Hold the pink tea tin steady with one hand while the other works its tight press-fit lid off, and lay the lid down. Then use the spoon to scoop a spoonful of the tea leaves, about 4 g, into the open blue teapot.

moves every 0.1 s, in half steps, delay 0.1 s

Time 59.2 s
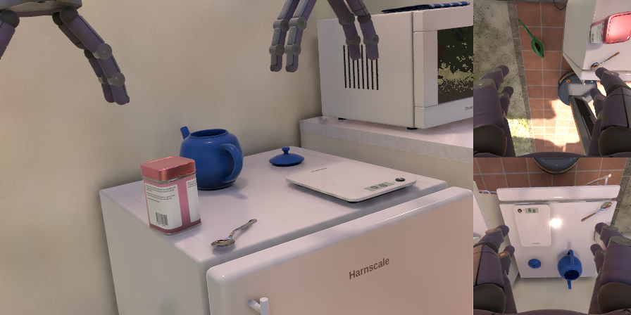C513 R536512482500600500414500449151t522413676i522587676m478587676r478413676e644460473 L437515425500600500586500551152t522588676i522412676m478412676r478588676e457464322

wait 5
L500500500
hold
hold
hold
R500502500498496499500t500501500i500499500m500499500r500501500 L502498501t500499500i500501500m500501500r500499500
R496512500494478494500t500509500i500491500m500491500r500509500 L505498507t500491500i500509500m500509500r500491500
R489522499487458490500t500512500i500488500m500488500r500512500 L509498517t500488500i500512500m500512500r500488500
R483530497483444486500t500511500i500489500m500489500r500511500 L512500523500498500500t500489500i500511500m500511500r500489500
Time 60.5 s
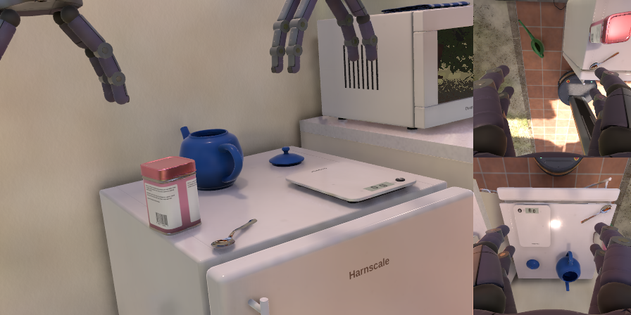C513 R536514482503600497421500439144t522418676i522581677m478581677r478419677e640462474 L438514426500600500586500551145t522582676i522418676m478418676r478582676e457464324

R483536497483438481500t500508499i500490499m500490499r500510499 L513500526t500492500i500511500m500511500r500489500
R481538494485436478500t500505500i500489500m500489500r500511500e421506490 L514498524500498500500t500495500i500511500m500511500r500489500
R480536491489436475500t500505500i500489500m500489500r500511500e418480479 L514498524500498500500t500495500i500511500m500511500r500489500
R476532489493436476500t500506500i500495500m500495500r500505500e415458468 L516498525500498500500t500494500i500510500m500510500r500490500
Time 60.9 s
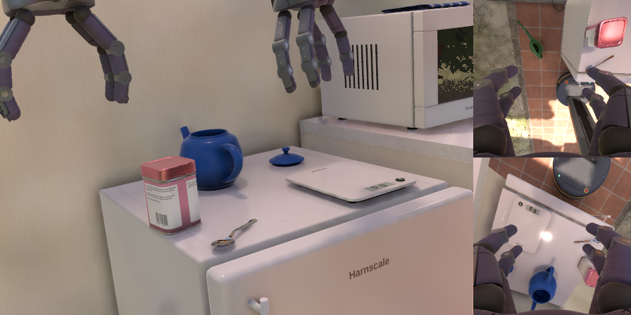C513 R532522481521597489457499410119t522429676i522567676m478567676r478433676e623463472 L440514432500600500585500553120t522571676i522432676m478432676r478568676e457462329

R476534489495436476500t500508500i500496500m500496500r500504500e417452460 L516500525500498500500t500493500i500504500m500504500r500496500
R475536488498434476500t500508500i500496500m500496500r500504500e413458454 L516502525t500492500i500504500m500504500r500496500
R475536488502434476500t500500501i500493500m500493500r500507500e417468451 L515506527500498500500t500499500i500506500m500506500r500494500
R473534487505436475500t500513501i500473499m500473499r500527499e426480452 L517506528502496501500t500487500i500527498m500527498r500473498
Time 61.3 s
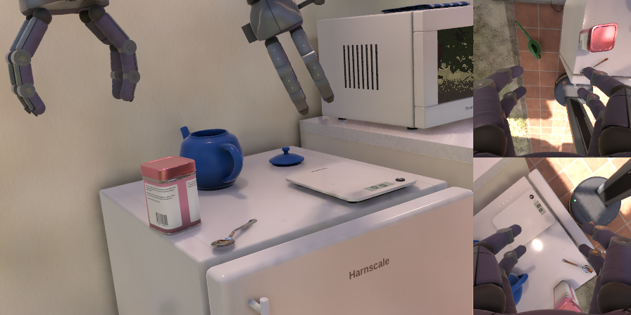C513 R528529479542591501505499400104t522438676i522561676m478561676r478439676e605454462 L444515437500600499584501554104t522562676i522439676m478439676r478561676e458461334

R472534484509436475500t500502500i500499500m500499500r500501500e436496459 L517508528t500497500i500500499m500500499r500500499
R471536482511434476500t500503499i500499500m500499500r500501500e445508467 L518508529500498500500i500493500m500493500r500507500
R470538481513434477500t500496499i500513500m500513500r500487500e455510470 L517510530
R468538480516436479500e461506471 L519512531501498498500
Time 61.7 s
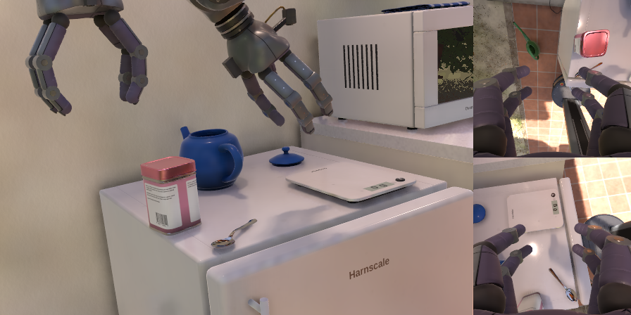C513 R522536477551581530551500414093t522442676i522553676m478553676r478447676e592455454 L447517443500600499583501556096t522559676i522444676m478444676r478556676e459461340

R466538479519436483500e467498473 L519514531
R463538477519434486500e473494474 L519516531502498501500
R463538477521434487500e480502482 L519518531502496501500
R459538475524436490500e483506486 L520522534
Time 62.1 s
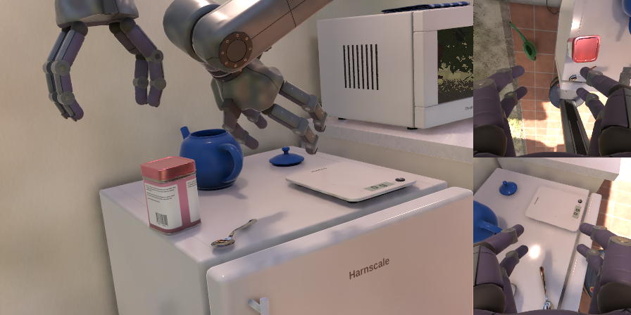C513 R513544473538568563586500448100t522440676i522559676m478559676r478441676e585455449 L451520450500600500582500557100t522559676i522441676m478441676r478559676e460461346

R456538476524436493500 L521524537500498500500
R453540474525434496500e487508490 L522528538
R448538473526434499500e497532510 L522530538502496501500
R443538471526436503500e506556526 L523536540502496501500
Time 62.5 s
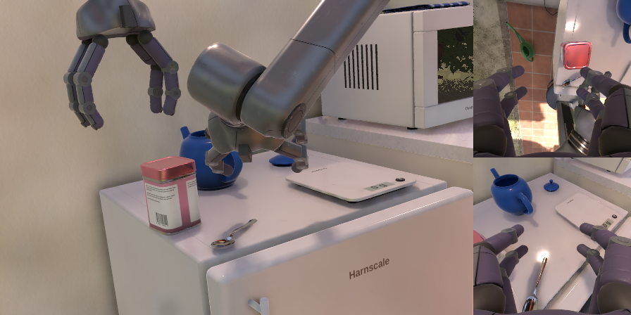C513 R502552469505552585600499495100t522440676i522559676m478559676r478441676e582459447 L456526458500600500581500558100t522559676i522441676m478441676r478559676e461462354

R439540470524436506500e512568532 L524538543500496500500
R432540469523436508500e516570532 L527546545
R430536470524438511500e517570528 L526548544502496501500
R435530473518448512500e517566523 L521544537
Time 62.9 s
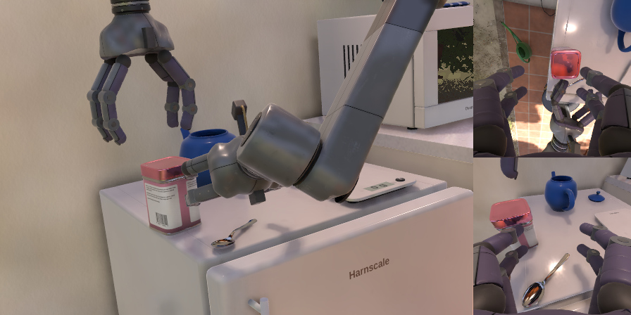C513 R486560462462536585591499541100t522440676i522559676m478559676r478441676e585474453 L461535468500600499579500561100t522559676i522441676m478441676r478559676e464465363

R448524478513460510500e518560521 L517534528
R470512488508476507500e518544517 L510518515
R491504500e516528513 L504506505
L500498500
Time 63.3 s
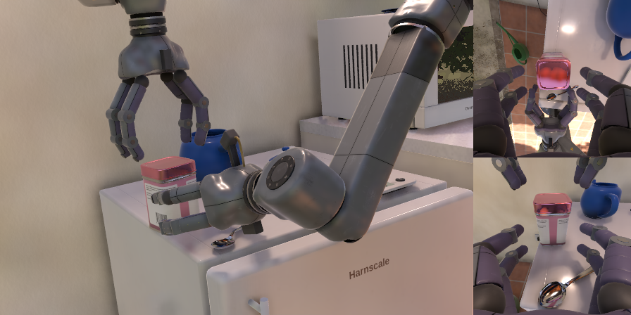C513 R476564457441526576579499562100t522440676i522559676m478559676r478441676e588484456 L464541473500600500579500562100t522559676i522441676m478441676r478559676e466467367

R499498502
hold
hold
hold
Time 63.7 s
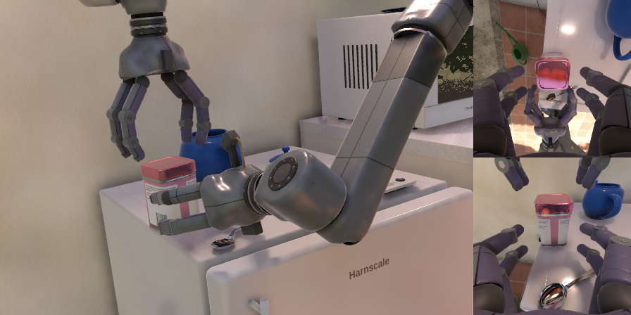C513 R476564457440526576579500562100t522440676i522559676m478559676r478441676e588484456 L464541473500600500579500562100t522559676i522441676m478441676r478559676e466467367

hold
R487506523499496502500t500506500i500495500m500495500r500505500e516522511 L503514499500496500500t500494500i500505500m500505500r500495500
R473512544500494500500e525530516 L504528500500492500500
R471516552500494500500e511526509 L503534502r500495500
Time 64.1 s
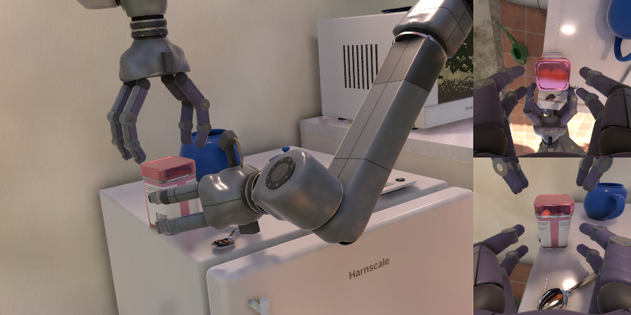C513 R473565462439526575577500563092t522445676i522556676m478556676r478444676e590487458 L464544473500600500577500564092t522555676i522444676m478444676r478556676e466468367

R470512545t500502500i500495500m500495500r500505500e509526505 L503532502500496500500i500505500m500505500r500495500
R472506537t500513499i500479498m500479498r500521498e513530505 L501528498t500487498i500521498m500521498r500479498
R477502529500498500500t500498500i500497500m500497500r500503500e506520501 L501522498t500502500i500503500m500503500r500497500
R487502516t500497500i500504500m500504500r500496500 L501514498t500503500i500496500m500496500r500504500
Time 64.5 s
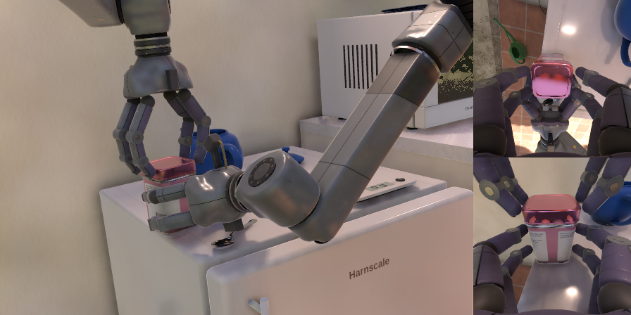C513 R467567470438526574576500565073t522453676i522545675m478545675r478455675e592493458 L465549473500600500576500565077t522548676i522453675m478452675r478547675e465470368

Ri500510500m500510500r500490500 Lt500506500i500492500m500493500r500507500
Rt500499500i500506500m500506500r500494500 Lt500501500i500495500m500495500r500505500
Rt500504500i500495500m500495500r500505500 Lt500496500i500505500m500505500r500495500
Rt500512500i500488500m500488500r500512500 Lt500488494i500512494m500512493r500488493
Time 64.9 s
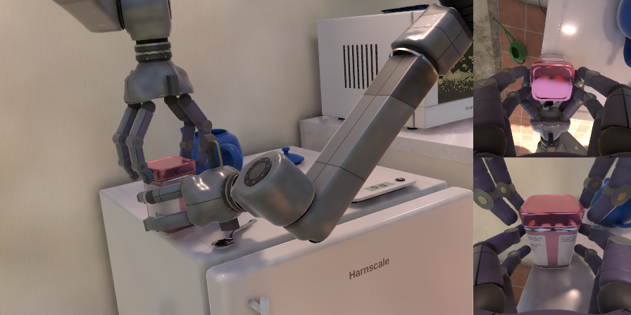C513 R466567471437526573576500565087t522447676i522553676m478553676r478447676e592493458 L465551473500600500576500565087t522553676i522447676m478447676r478553676e465471368

Rt500512500i500488500m500488500r500512500 Lt500488493i500512493
Rt500511500i500489500m500489500r500511500 Lt500492500i500512500m500512500r500488500
Rt500508499i500486498m500486498r500514498 Lt500482501i500527499m500527500r500474500
Rt500523494i500464490m500465490r500535490 Lt500476499i500536496m500536496r500465496
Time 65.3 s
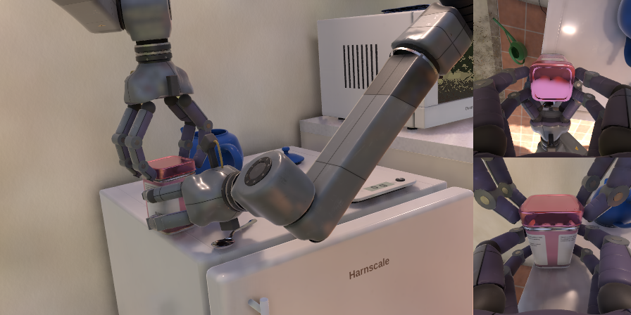C513 R466567471437526573576500565069t522456676i522545676m478544676r478456676e592493458 L465551473500600500576500565075t522547674i522453674m478453674r478546674e465471368

Rt500537488i500446479m500446479r500553479 Lt500475496i500537492m500537492r500464492
Rt500537487i500445478m500446478r500554478 Lt500469493i500545487m500545487r500455487
Ri500446478 Lt500466492i500549485m500548485r500452485
R500500500 L500492500t500466491i500549484m500549484r500451484
L500482500i500550484
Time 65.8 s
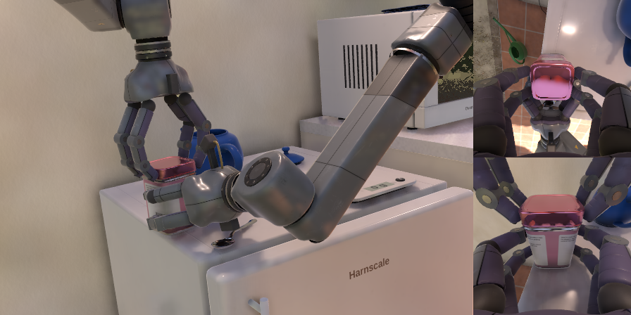C513 R466567471437526573576500565066t522458675i522544675m478543675r478458675e592493458 L465550473500600500576500565073t523546675i522454675m478454675r478545675e465470368

R503502499 L502474501m500550484
R503506499 L502470501t499466491
Rt500540486i500443476m500443476r500556476 L501474498
L500478500
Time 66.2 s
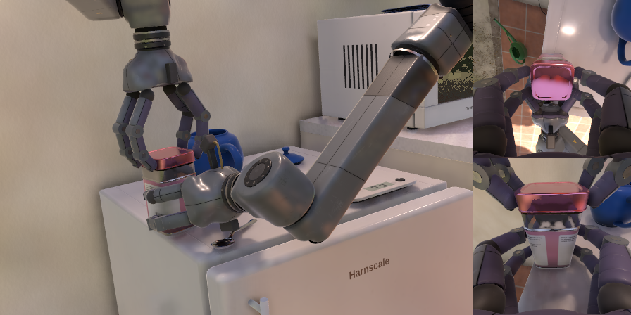C513 R466567471437525573576500565066t522458675i522543675m478543675r478458675e592493458 L465545473500600501576500565073t522546675i522454675m478454675r478545675e465469367

R502500501 L500472500
R502498501 L502468501
L502478501
hold
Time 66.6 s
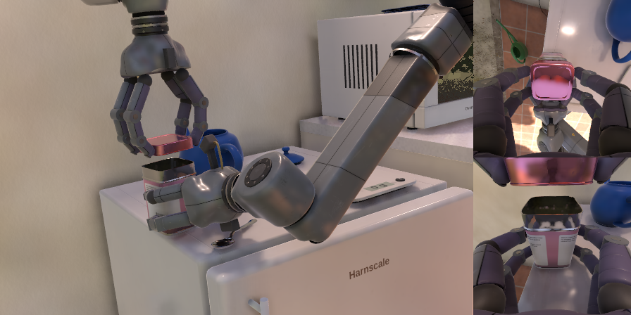C513 R466567471437526573576500565066t522458675i522544675m478543675r478458675e592493458 L465539473500600501576500565073t522546675i522454675m478454675r478545675e466467367

L500500500
hold
R500498500
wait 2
R500496500
hold
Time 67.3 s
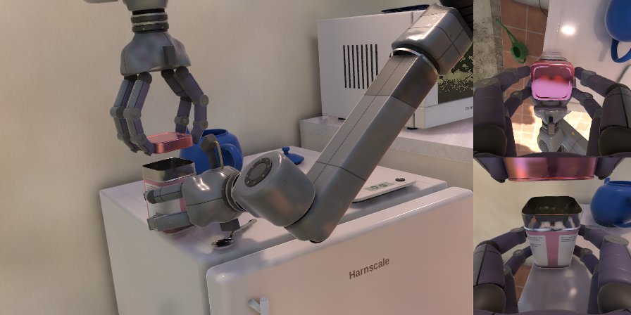C513 R466567471437526573576500565066t522458675i522544675m478543675r478458675e592493458 L465540473500600500576500565073t522546675i522454675m478454675r478545675e466467367

hold
hold
R526480510500494500500 L500478516500478500500
R555466524500488500500 L502460533500456500500
R588472543500484500500 L505470544500444500500
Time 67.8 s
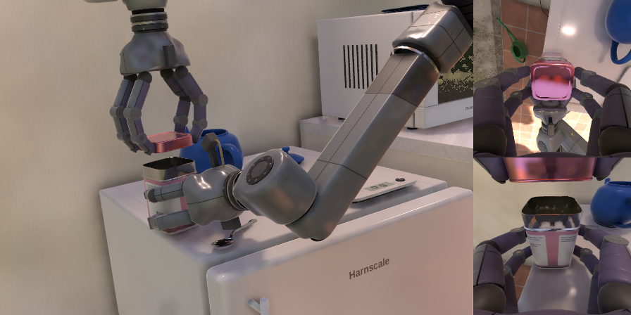C513 R470564472435526571574500567066t522458675i522544675m478543675r478458675e598488463 L464537475500600500568500573073t522546675i522454675m478454675r478545675e468465370

R610488550500480500500 L507498545500440500500
R617494554500478500500 L502524545500440500500
R610498550500478500500 L499546543500444500500e530516549
R586500539500482500500e608488524 L499580531500458500500
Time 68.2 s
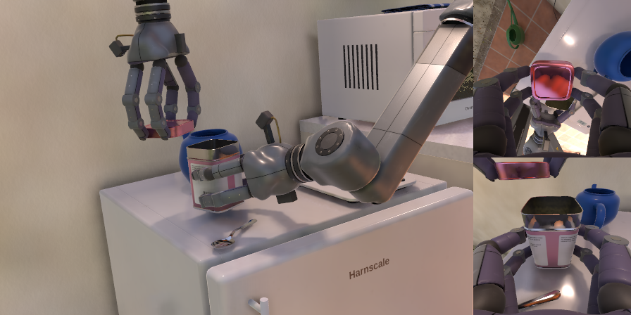C513 R492562482425526561563500578066t522458675i522544675m478543675r478458675e624479474 L465538485501600500530500595073t522546675i522454675m478454675r478545675e474468381

R561500527500488500500e593508518 L501606519501472503500
R540502518500492500500e574524511 L501618510502482501500
R527504513500494500500e554530505 L499610506502490501500
R517510507e536530502 L498586503502494501500
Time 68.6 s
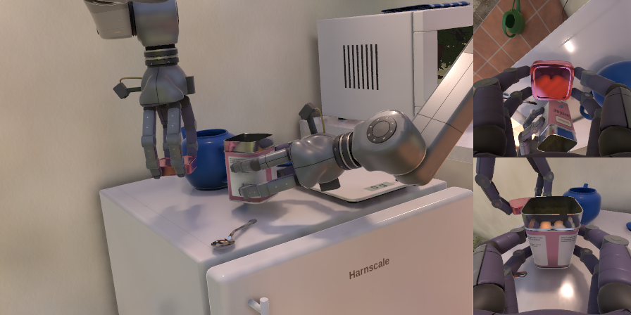C513 R504563487420526554556500583066t522458675i522544675m478543675r478458675e640482476 L465560489500600500510500600073t522546675i522454675m478454675r478545675e477478386

R510512503e519530499 L501556503
R504518500e514530499 L500542500
R503520499502498501500i500443477m500443477r500555478e505526498 L501536498t500474494i500539490m500538490r500462490
Rt500528493i500457487m500457487r500542487e503516499 L501524498500500500500t500491499i500514499m500514499r500486499
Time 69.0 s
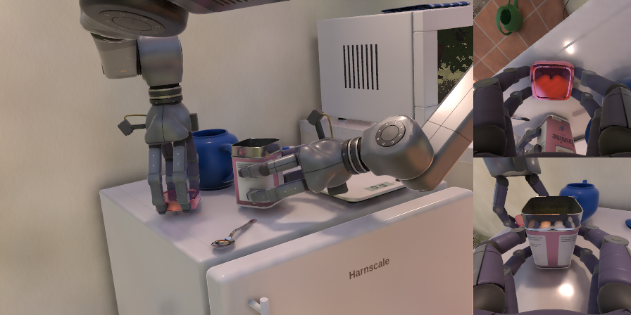C513 R506566488420526553555500583066t522458675i522544675m478543675r478458675e644489476 L465573490500600500508500600073t522546675i522454675m478454675r478545675e478484388

R500502500t500505499i500487498m500487498r500512498 Lt500501501i500499501m500500501r500500501
Rt500488501i500509501m500509501r500490501 Lt500502501i500498501m500498501r500502501
Rt500486500i500513500m500513500r500486500 Lt500503500i500497500m500497500r500503500
Rt500486500i500515500m500515500r500486500 Lt500503500i500496500m500496500r500503500
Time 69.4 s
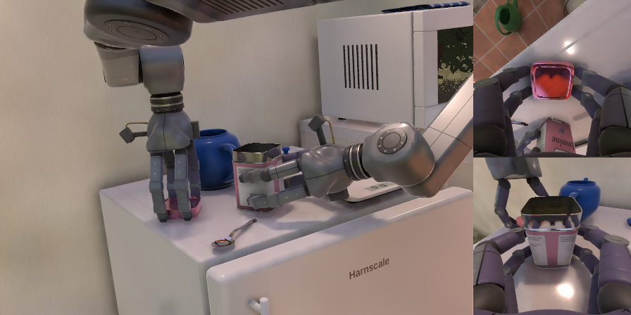C513 R506567488419526553555500584075t522452676i522546676m478546676r478453676e644489476 L465575490500600500508500600078t522549676i522452676m478452676r478548676e479484388

Rt500494500i500508500m500508500r500492500 Lt500507500i500492500m500492500r500507500
Rt500499500i500502500m500502500r500498500 Lt500505500i500492500m500492500r500508500
Rt500502500i500499500m500499500r500501500 Li500493500m500492500r500508500
Ri500498500 Li500495500
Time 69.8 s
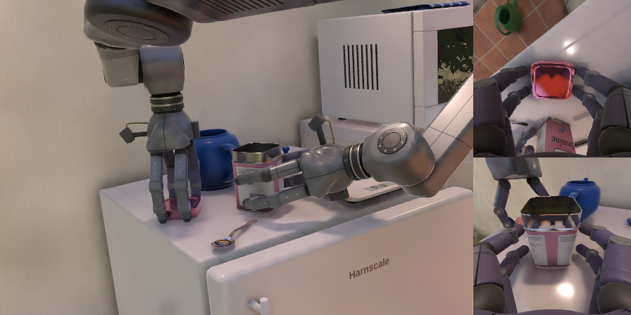C513 R506567488419526553555500584095t522443676i522557676m478557676r478443676e644489476 L465575490500600500508500600091t522555676i522445676m478445676r478554676e479484388

hold
Ri500499500 Li500498500
Li500499500m500499500
Li500500501m500500501r500499500
Lm500501500
Li500501500r500498500
Li500501500m500502500r500498500
Li500502500m500502500r500498500
R499502502 Lr500498500
Li500503500m500502500r500498500
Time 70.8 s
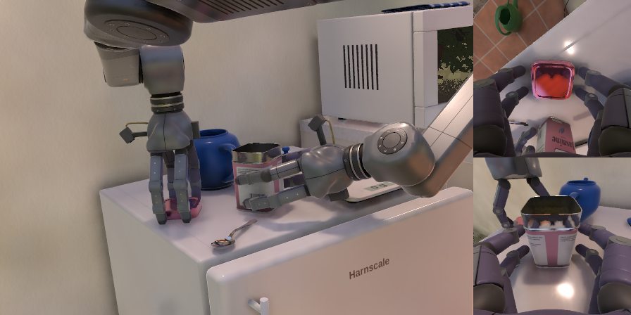C513 R506567488419526553555500584093t522444676i522556676m478556676r478444676e644489476 L465575490500600500508500600093t522555676i522443676m478444676r478556676e479484388

Lm500502500
Lr500498500
Li500503500m500502500
R512496491e517512498 L500488500
R535492474e553526495 L500458500
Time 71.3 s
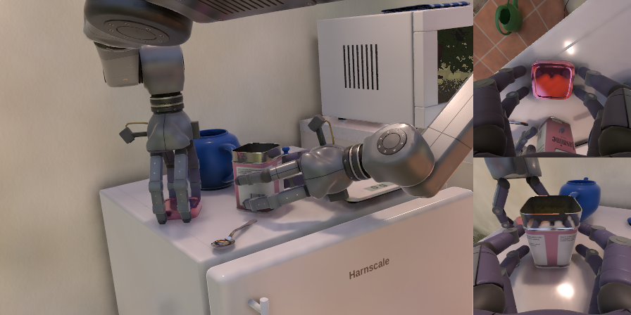C513 R506567488419526553555500584093t522444676i522556676m478556676r478444676e645490476 L465574490500600500508500600090t522555676i522446676m478446676r478554676e479484388

R558486461e573524493 L505432496500496500500t500492500i500508500m500508500r500491500
R572482453e572514490 L512420491500488500500t500488496i500512493m500512494r500488493
R568480448e572518485 L526436478500474500500t500488494i500512491m500512492r500488491
R557484447e566518484 L543468464500452500500t500489488i500513483m500513483r500487482
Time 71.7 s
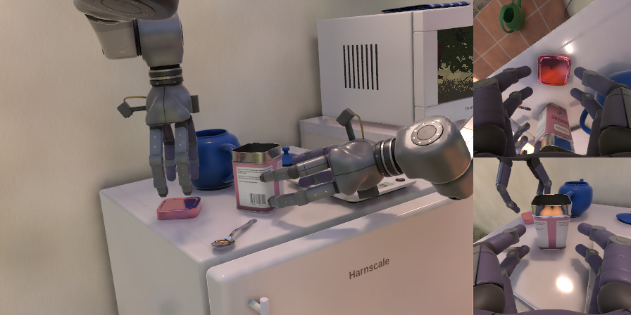C513 R520564478419526553555500584093t522444676i522556676m478556676r478444676e661494473 L468559488500600500497500600067t522544672i522458670m478457671r478542670e475475383

R548484451 L554498452498438499500t500488484i500512486m500512485r500488486
R539484455 L561510449499432497500t500489487i500511490m500511489r500489490
R535486458 L563516448499432497500t500493493i500510496m500510496r500490497
R535488458 L562518450498432499500t500496498i500506499m500506499r500494499
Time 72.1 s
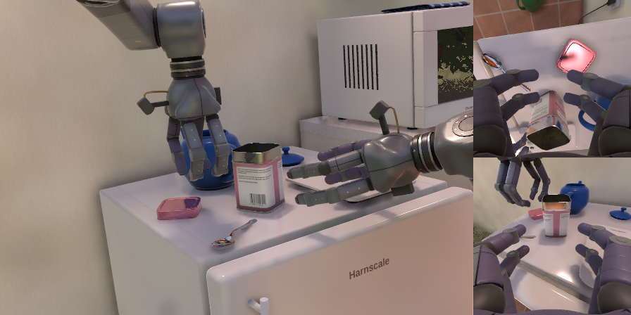C513 R530560468419526553554500584093t522444676i522556676m478556676r478444676e670495471 L481561477500600501451499587039t522530657i522472656m478471656r478528656e469471374

R537492459 L562522450498432499500i500505500m500505500r500495500
R535498458 L562528450498432499500t500496499i500504500m500504500r500496500
R529504464e523518488 L552538456498440499500t500494500
R521504475e521522487 L537544470499456497500t500496498i500503498m500503498r500497498
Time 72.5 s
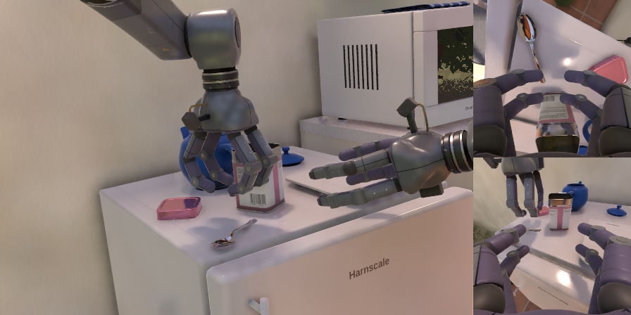C513 R537560459419526553555500584093t522444676i522556676m478556676r478444676e676497468 L493567467499600500415499553029t522525656i522478656m478477656r478522656e466469369

R512504486e515516490 L521536482499474497500t500491496i500511494m500511494r500489494
L508518493t499500500i500502500m500502500r500498500
R500500500 L504506497500498500500t500496499i500508498m500508498r500492498
L501502498t500502502i500494503m500495503r500506503
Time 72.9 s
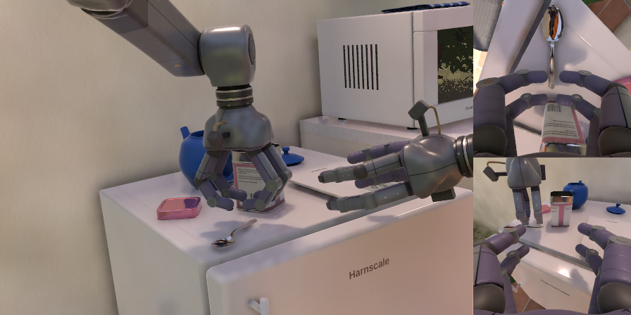C513 R539560457419526553555500584093t522444676i522556676m478556676r478444676e678499467 L496572464500600500410500543019t522521654i522483654m478483654r478516654e466471369

Li500495502r500505502
Lt500502502
Lm500497501
L501512503
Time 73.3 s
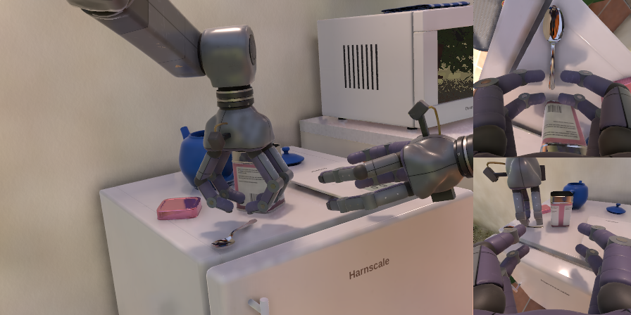C513 R539560457419526553555500584093t522444676i522556676m478556676r478444676e678499467 L496572464500600500410500543024t522522656i522479656m478479655r478521656e466471369

L502532505
L502542505
L501536503
L500524500t500494499i500505500m500505500r500495500
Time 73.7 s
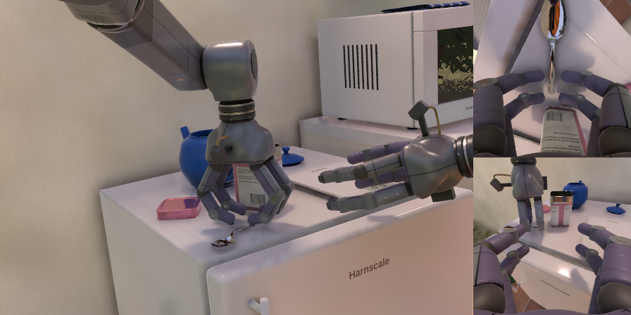C513 R539560457419526553555500584093t522444676i522556676m478556676r478444676e678499467 L497579465500600500410500543024t522522656i522479656m478478656r478521656e467474371

Lt500494499
Lt500495500
Lt500497500i500505500m500505500r500495500
L500502500t500498501
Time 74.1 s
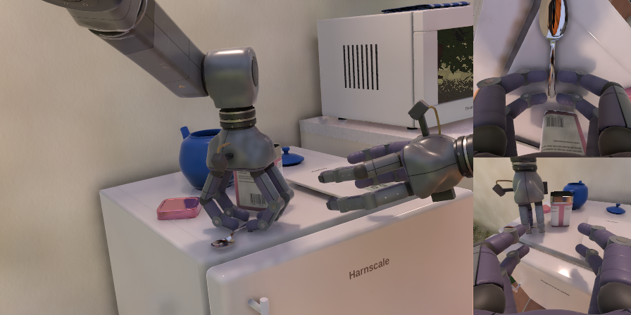C513 R539560457419526553555500584093t522444676i522556676m478556676r478444676e678499467 L497580465500600500410500543013t522516655i522484655m478484655r478516656e467475371

Lt500498500i500504500m500504500r500496500
Lt500497501i500504501m500504501r500496501
Lt500497500i500504500m500504500r500496500
Lt500496500i500504500m500505500r500495500
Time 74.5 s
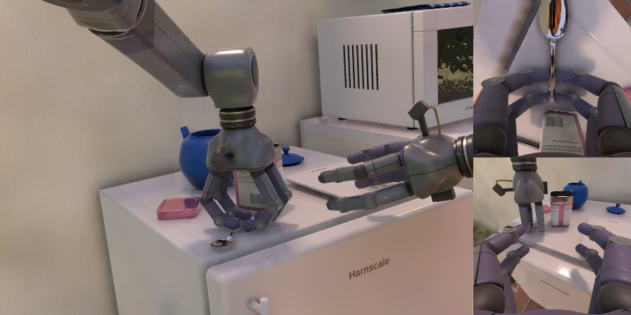C513 R539560457419526553555500584093t522444676i522556676m478556676r478444676e678499467 L497580465500600500410500543005t522512656i522488656m478488656r478512656e467474371

Lt500501500i500501500m500501500r500499500
Lt500499499i500503499m500504498r500496498
Lt500498498i500506497m500507496r500493496
Lt500496497i500507496m500508495r500491495
hold
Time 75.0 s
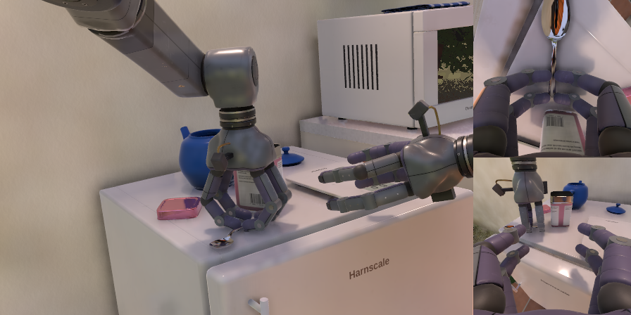C513 R539560457419526553555500584093t522444676i522556676m478556676r478444676e678499467 L497580465500600501410500543002t522512655i522490656m478488656r478512656e467474371

L500498500
L500490500t500497499
L500478500i500505497
L500472500503502499500i500504498m500509495r500491494e498482492
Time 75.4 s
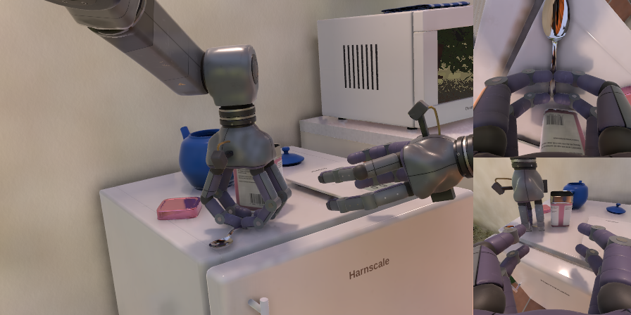C513 R539560457419526553555500584093t522444676i522556676m478556676r478444676e678499467 L497578465500600500410500543000t522510655i522491655m478488656r478512657e467474371

L500450500509508496500
L500420500518520489500
L509396509528530483500
L520390522533536477500
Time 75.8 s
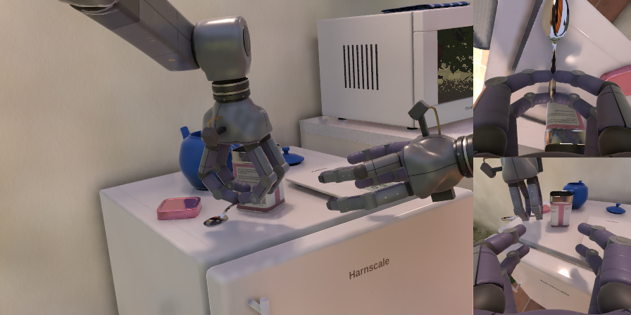C513 R539560457419526553555500584093t522444676i522556676m478556676r478444676e678499467 L498562467508599513416500555000t522510655i522491655m478488656r478512657e462469360

L530392537534540471500
L538398547533542466500
L541404553532544463500e495528493
L542412556532544459500
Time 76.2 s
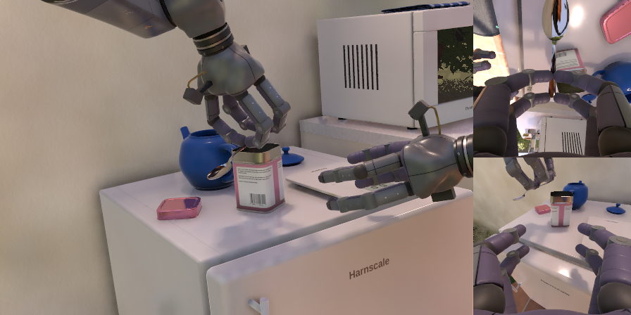C513 R539560457419526553555500584093t522444676i522556676m478556676r478444676e678500467 L507539476537588529438500578000t522510655i522491655m478488656r478512657e459473354

L545424559530546455500
L546438562526546450500
L544454561520544452500
L539470554514538458500
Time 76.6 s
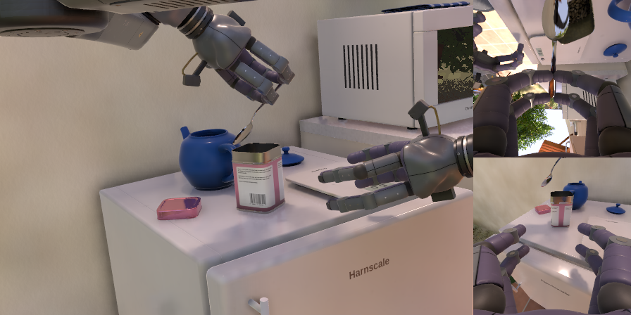C513 R539560457419526553555500584093t522444676i522556676m478556676r478444676e678500467 L517524489573564524468500595000t522510655i522491655m478488656r478512657e464485366

L530480537510526469500
L516492516504512484500
hold
L501500498
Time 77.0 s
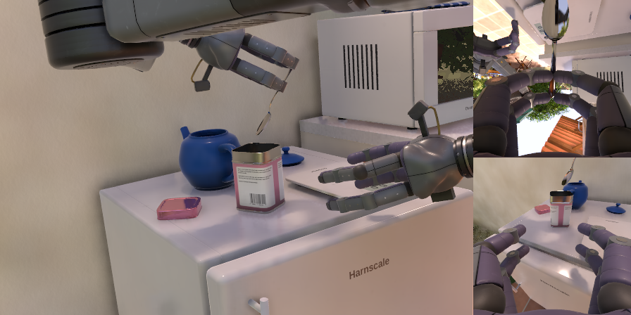C513 R539560457419526553555500584093t522444676i522556676m478556676r478444676e678500467 L521521493584552517480500598000t522510655i522491655m478488656r478512657e470490376

Lt500499500i500503499m500509494r500490494
hold
hold
hold
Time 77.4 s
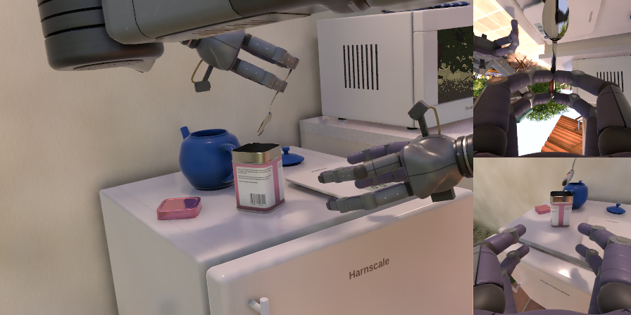C513 R539560457419526553555500584093t522444676i522556676m478556676r478444676e678500467 L522521493584552517480500598000t522510655i522491655m478488656r478512657e470490375

L487528495504500484500
L475558491507500467500
L476574494506500469500
L485568498504500481500
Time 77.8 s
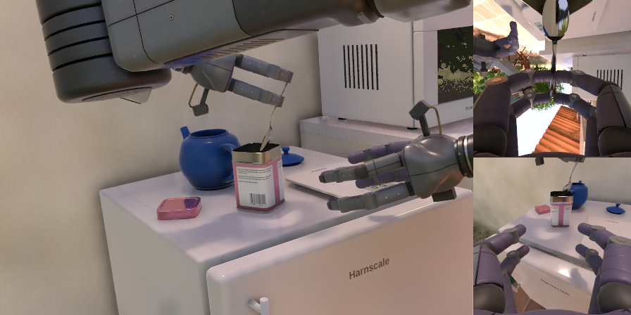C513 R539560457419526553555500584093t522444676i522556676m478556676r478444676e678500467 L518530492591536519480500598000t522510655i522491655m478488656r478512657e471501374

L495562497503500490500
L499556497
L489546496498500512500e503496504
L480534495493500528500e492468502
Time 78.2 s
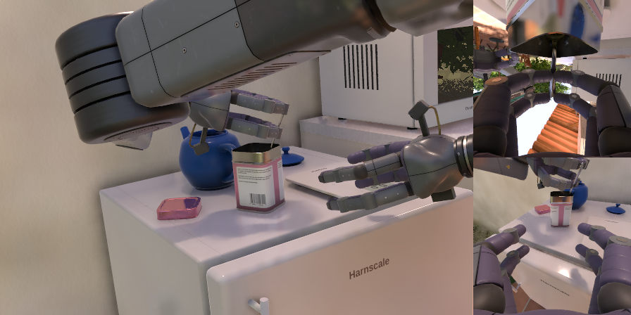C513 R539560457419526553555500584093t522444676i522556676m478556676r478444676e678499467 L517542492592535518480500598000t522510655i522491655m478488656r478512657e473506375

L486516497491500541500
L504508500490500547500
L520500505491500550500r500490493
L527500506490500551500
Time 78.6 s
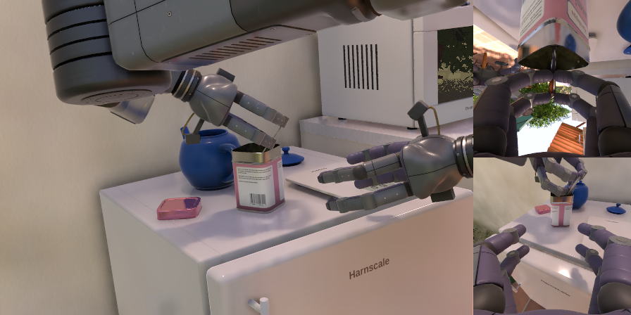C513 R539560457419526553555500584093t522444676i522556676m478556676r478444676e678499467 L516546492576564515480500598000t522510655i522491655m478488656r478512657e470494376

L529500505490500551500
L531500506491500550500
L529500505489500549500
L528502507488500550500
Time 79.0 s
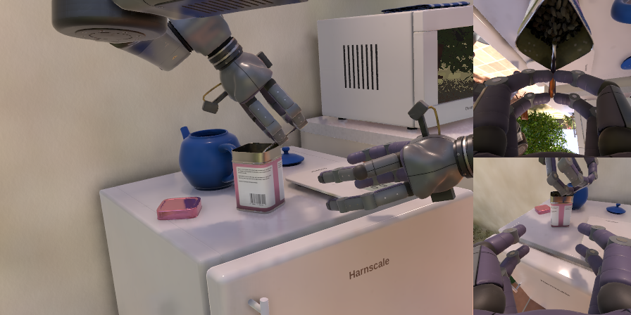C513 R539560457419526553555500584093t522444676i522556676m478556676r478444676e678499467 L521547493547588509480500598000t522510655i522491655m478488656r478512656e474480382

L527508506490500551500
L527512506491500550500e553438548
L528506504491500545500
L528498504491500541500
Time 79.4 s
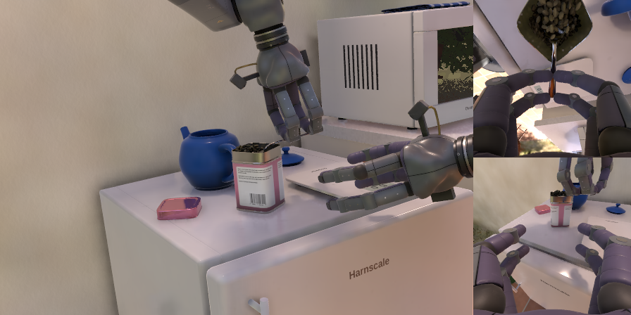C513 R539560457419526553555500584093t522444676i522556676m478556676r478444676e678499467 L526549494513599503480500598000t522510655i522491655m478488656r478512656e485467392

L517496503495500525500
hold
L498500499499502502500
hold
